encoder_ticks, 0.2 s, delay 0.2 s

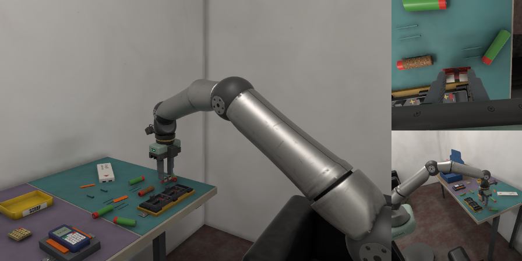R joints 10 52 -16 58 13 68 -21, 690 -214 52, 5 -3 -100, -7 -100 3, 35. Torso joints 404. Base. Camera 60 512 436, 55 -80 -23, -82 -57 0
2164,2642,1864,2711,2193,2821,1814,35,404,0,0,2048

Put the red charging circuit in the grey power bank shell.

2258,2591,2002,2783,2131,2823,1300,0,404,0,0,2048
